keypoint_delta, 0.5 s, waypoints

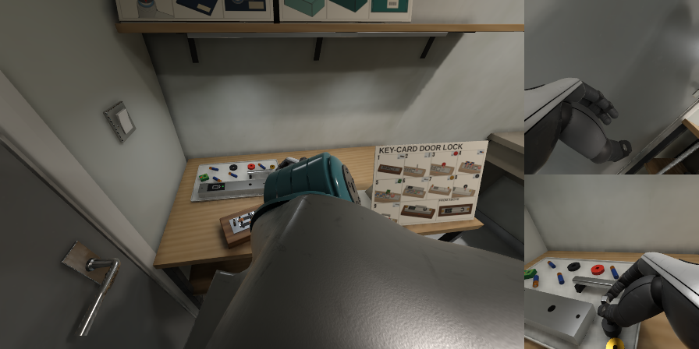R 65 505 592, -76 64 -11, -14 0 99, 0, tips 15 37 124, 16 56 125, 6 44 69. L -121 606 -329, -10 18 98, 99 1 10, 38, tips 15 -20 124, 21 -74 125, 4 -74 125. Base. Head -76 40. Camera 1396, 0 65 76, 100 0 0

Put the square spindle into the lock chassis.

R514434442511500468502500475t501512495i502488495m500500496 L500500500504501501495501500t500501500i500500500m500500500 B500500500
